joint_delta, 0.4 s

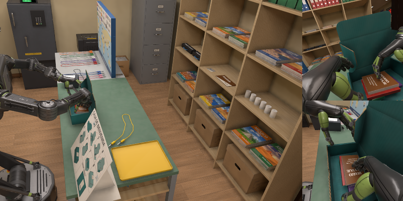R joints 82 33 -93 80 114 -53 -7, 498 -46 922, -41 19 -90, 60 79 -11, 81, tips 15 -1 125, 21 94 126, 4 95 125, -14 96 122, -27 95 107. L joints 51 50 -63 126 19 -57 85, 499 92 975, 32 -45 -83, -94 -3 -35, 78, tips 15 1 124, 21 -90 126, 4 -95 125, -13 -94 122, -28 -96 107. Torso joints 427. Base. Camera 373 -1543 1899, 34 78 -52, 93 -36 7

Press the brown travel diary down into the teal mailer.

R493489493483505485498499t500500500i500500500m500500500r495509500l500500500 L539345446445347288465501t500500501i502497499m500500500r500500500l500500500 B500500500
